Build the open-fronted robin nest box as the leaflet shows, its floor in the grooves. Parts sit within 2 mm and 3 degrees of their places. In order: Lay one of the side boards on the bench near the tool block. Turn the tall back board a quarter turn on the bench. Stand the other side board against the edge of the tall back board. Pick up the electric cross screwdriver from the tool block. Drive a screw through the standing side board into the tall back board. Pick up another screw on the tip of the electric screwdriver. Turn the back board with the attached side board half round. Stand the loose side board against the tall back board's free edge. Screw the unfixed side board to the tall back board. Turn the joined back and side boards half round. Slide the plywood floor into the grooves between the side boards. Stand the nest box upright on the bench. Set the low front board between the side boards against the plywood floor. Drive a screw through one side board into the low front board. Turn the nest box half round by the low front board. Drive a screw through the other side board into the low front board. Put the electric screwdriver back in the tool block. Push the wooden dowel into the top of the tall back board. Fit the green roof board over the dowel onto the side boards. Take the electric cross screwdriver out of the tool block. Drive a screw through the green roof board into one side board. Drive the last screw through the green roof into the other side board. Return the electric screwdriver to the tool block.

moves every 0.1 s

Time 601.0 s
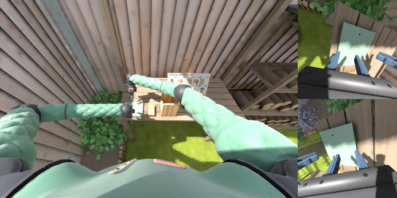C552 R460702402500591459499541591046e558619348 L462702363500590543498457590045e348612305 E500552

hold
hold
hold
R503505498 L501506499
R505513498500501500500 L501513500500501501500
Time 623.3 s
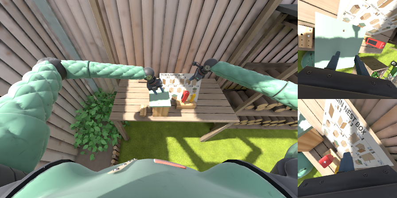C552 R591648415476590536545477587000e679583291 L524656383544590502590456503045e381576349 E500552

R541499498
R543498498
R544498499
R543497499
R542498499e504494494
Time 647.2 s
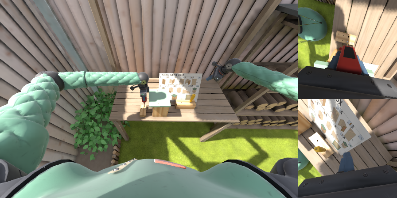C552 R628649415475590536545478587000e686576278 L491671381502600500499500600042e372589340 E500552

L499501499
hold
hold
hold
L497503499e504501502
L496508498500500499500e503505500
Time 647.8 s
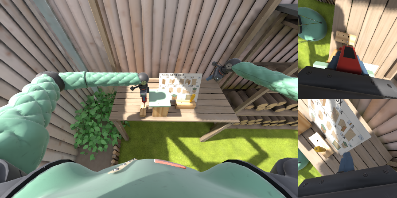C552 R628649415475590536545478587000e686576278 L491672381502600500499500600042e372590340 E500552

L496508498e503505500
L498505499
L499501500
L498500500
hold
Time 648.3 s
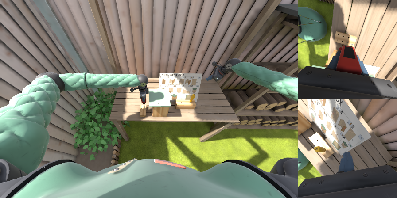C552 R628649415475590536545478587000e686576278 L490676381503600500499500600042e372591340 E500552

L497499499
L497498497
L498498496
hold
L501498497
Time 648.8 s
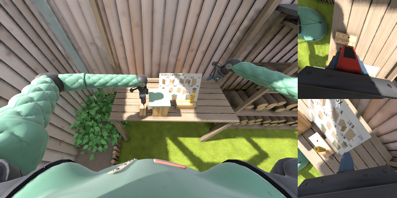C552 R628649415475590536545478587000e686576278 L489676380503600500499500600042e371591339 E500552

hold
L502498498
L502498499
L501498500
L500497501
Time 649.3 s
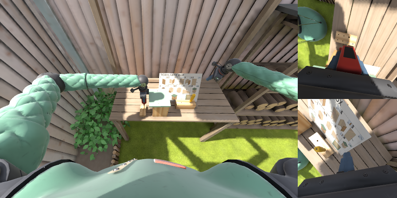C552 R628649415475590536545478587000e686576278 L490676380502600500499500600042e372591340 E500552

L500497502
L499497501
L498498501
L497498499
L497499497501500500500
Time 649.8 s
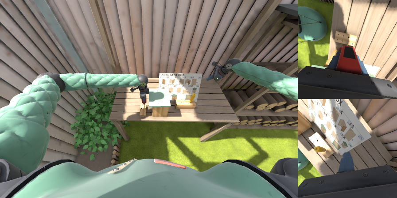C552 R628649415475590536545478587000e686576278 L490676381503600500499500600042e372591340 E500552

L498500497
L499500498
L499500499
L499498499
L499490498
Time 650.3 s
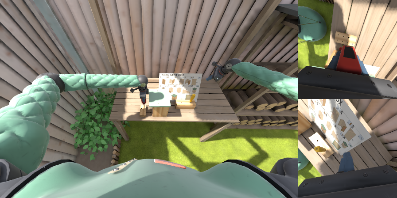C552 R628649415475590536545478587000e686576278 L490676381502600501499499600042e372592340 E500552

L499480498
L499473499
L499473499
L499473499
L499476499e503490505
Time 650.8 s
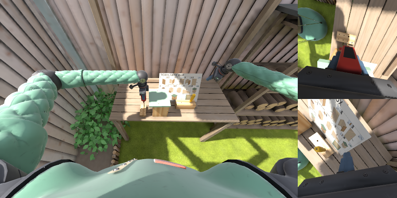C552 R628649415475590536545478587000e686576278 L490665381502600501499499600042e370587340 E500552

L499483499e504492505
Le505497504
hold
hold
L498491494495499503500
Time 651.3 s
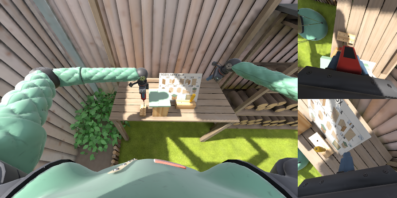C552 R628649415475590536545478587000e686576278 L490661381502600501499499600042e370584341 E500552

L498483489490498507500
L498475485486496511500
L498471482483495513500
L498467481481494514500
L500466480481494514500
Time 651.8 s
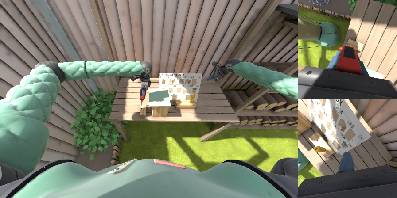C552 R628649415475590536545478587000e686576278 L489650373485596475490524597042e378579347 E500552

L504460480482495513500e531475520
L511455479485496510500e533451523
L521453483495498504500e528448519
L529456488504501498500e522461513
L534462492511503492500e519475509
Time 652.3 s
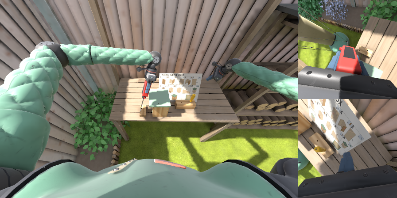C552 R628649415475590536545478587000e686576277 L497629364476588459482537591042e389559355 E500552

L536465496516505488500
L537467499518506486500
L537470500519506486500
Re496504508 L537471500519505486500e512499504
L534476499517505487500
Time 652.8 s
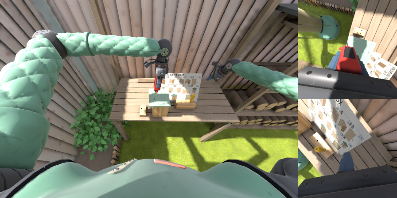C552 R628648415475590536545478587000e686576278 L517613364495599491496509600042e394551357 E500552

L521491498511503491500
L508504499
L500509499
L498506499
L498504499
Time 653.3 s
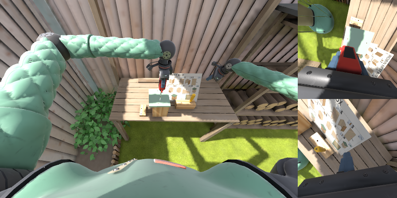C552 R628649415475590536545478587000e686576278 L523614364503600500499500600042e395553357 E500552

L499503499
L499502498
L499501498
hold
L499499499
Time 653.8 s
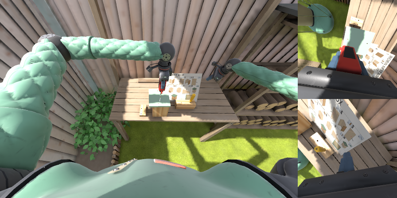C552 R628648415475590536545478587000e686576278 L523616364502600501499499600042e395555357 E500552

hold
hold
hold
L497502498500501500500
L495506499
L494510499
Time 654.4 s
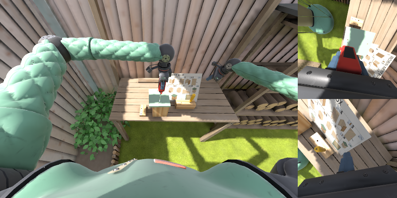C552 R628648415475590536545478587000e686576278 L522618364502600500500500600042e394556357 E500552

L494511499
L496509499
L498505499
L499504498
L499504498
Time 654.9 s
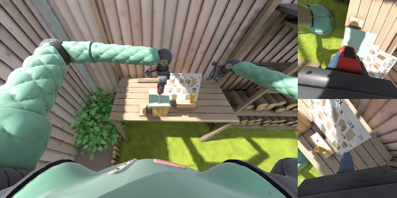C552 R628648415475590536545478587000e686576278 L521623364502600500500500600042e393559357 E500552

L499504499
L499503499
L499503499
L499503498
L499503498
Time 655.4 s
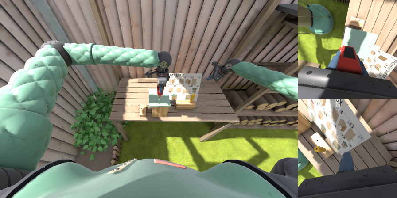C552 R628648415475590536545478587000e686576278 L521627365502600500500500600042e393561357 E500552

L499502499
hold
hold
hold
L499499498
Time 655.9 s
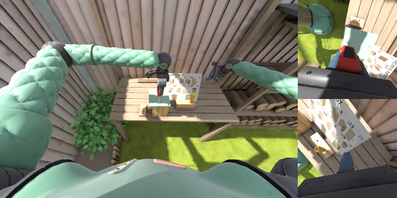C552 R628648415475590536545478587000e686576278 L521628365502600500500500600042e394561356 E500552

L499500498
L499501499
L499501499
L498503499
L498504499
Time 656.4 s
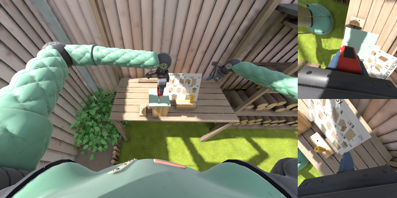C552 R628648415475590536545478587000e686576278 L521628365502600500500500600042e394562357 E500552

L499505499
L499506499
hold
L498506499
hold
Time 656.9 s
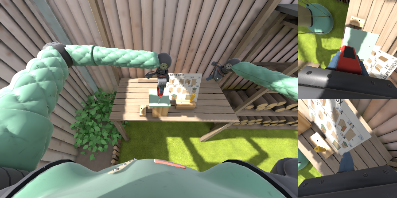C552 R628649416475590536545478587000e686576279 L521629365503600500500500600042e394562357 E500552

hold
hold
hold
hold
hold
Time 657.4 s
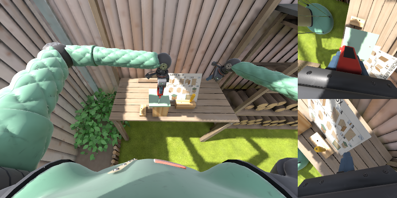C552 R628649416475590536545478587000e686576279 L521629365503600500500500600042e394562357 E500552

hold
hold
hold
hold
L498506498
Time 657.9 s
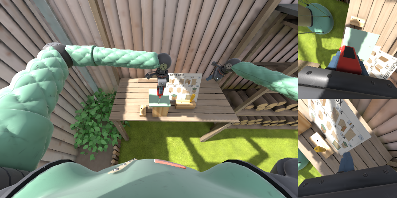C552 R628649416475590536545478587000e686576279 L521629365503600500500500600042e394563357 E500552

L499509498
L499510499
L498511499
L498512499
hold
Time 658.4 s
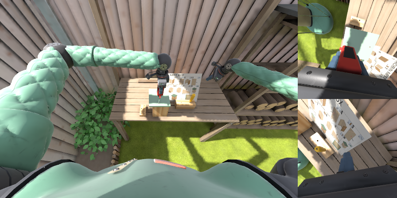C552 R628649416475590536545477587000e686576279 L521629366503600500500500600042e394563358 E500552

hold
L498512499
hold
hold
hold
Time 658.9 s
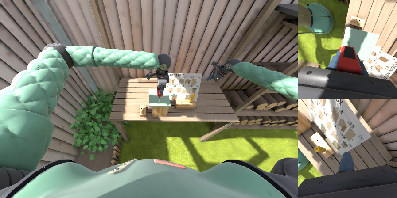C552 R628649416475590536545478587000e686576279 L521630365503600500500500600042e394563357 E500552

L498511499
L498512499
hold
hold
hold
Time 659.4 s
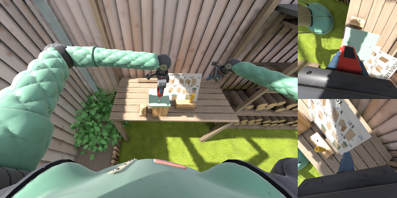C552 R628649416475590536545478587000e686576279 L521630366503600500499500600042e394564357 E500552

L498512498
hold
hold
L498512499
hold
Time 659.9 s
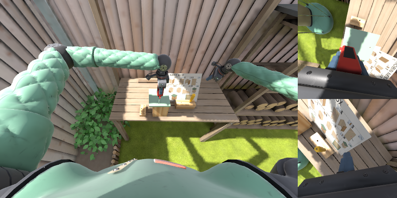C552 R628649416475590536545478587000e686576279 L521631365503600500499500600042e394564357 E500552

hold
hold
L499512499
hold
hold
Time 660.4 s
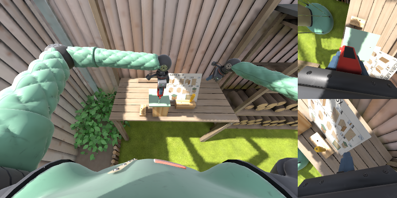C552 R628648416475590536545478587000e686576279 L521631366502600500499500600042e394564358 E500552

L498512499
hold
hold
L498512498
hold
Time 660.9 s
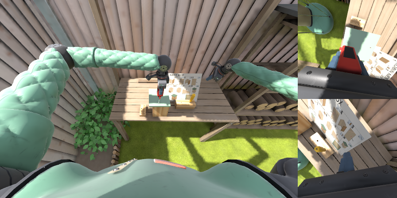C552 R628649416475590536545478587000e686576279 L521632366502600500499500600042e394564357 E500552

hold
L498512499
hold
hold
hold
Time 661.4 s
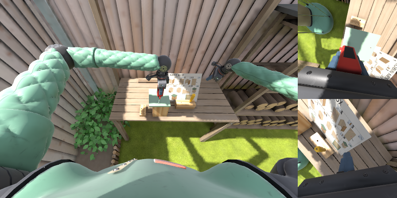C552 R628649416475590536545478587000e686576279 L521632365502600500499500600042e394565357 E500552

hold
hold
hold
hold
hold
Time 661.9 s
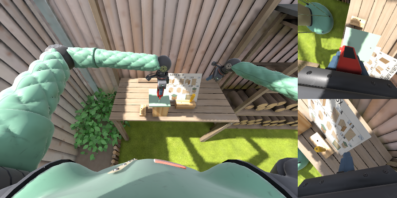C552 R628648416475590536545478587000e686576279 L521632365502600500498500600042e394565357 E500552

L498511499
L498512499
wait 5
L498509498
L498506498
L498501498
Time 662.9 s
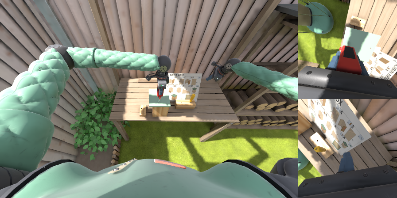C552 R628649416475590536545478587000e686576279 L521632365502600500498500600042e394565357 E500552

L498495498
L498485498
L498474498
L499471497
L499475497
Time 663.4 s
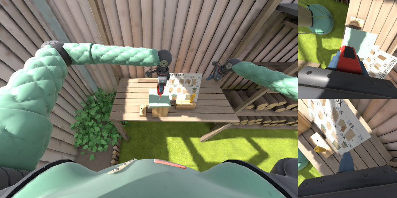C552 R628648415475590536545478587000e686575277 L521624364503600500500500600042e393561356 E500552

L499484499
hold
hold
L499499499
hold
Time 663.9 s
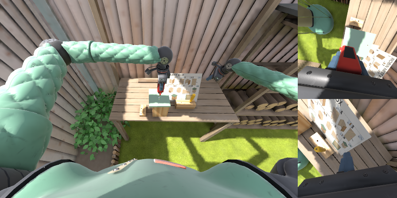C552 R628648415475590536545478587000e686576278 L521621364502600500500500600042e393559356 E500552

hold
hold
L499498497
hold
hold
hold
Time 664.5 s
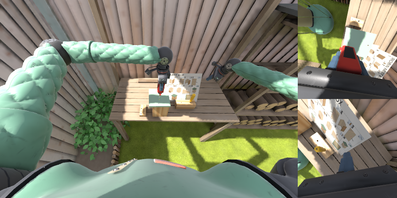C552 R628648415475590536545478587000e686576278 L521621364502600500500500600042e393559357 E500552

L488497498496503496500
L477495496491506492500e469512487
L464493494487508488500e453518478
L457491493484510485500e447521472
L454491492483511483500
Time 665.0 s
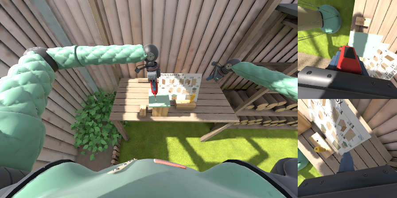C552 R627649415475590536545478587000e686576278 L510620362515598486510513599042e374565347 E500552

L455491493483511484500
L454496496484510485500
L454504502485509486500
L462520512e480520480
L475535520501500501500e496512494
